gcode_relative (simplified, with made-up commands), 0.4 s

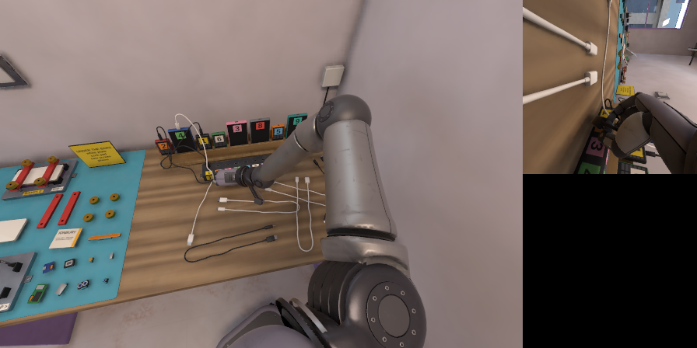R 560 -195 874, 69 -12 -72, 36 91 19, 0, tips 15 34 87, 16 44 88, 5 37 57, -8 34 51. Base. Head -35 52. Camera 112 -46 1483, 50 -36 -79, -58 -81 0

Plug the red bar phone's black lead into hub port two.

G91 G1 X-3.8 Y2.2 Z4.8
M100 (thumb) -0.6 -0.3 4.3
M100 (index) -0.4 -0.1 4.6
M100 (middle) 0.0 0.0 6.6
M100 (ring) 0.0 0.0 4.9
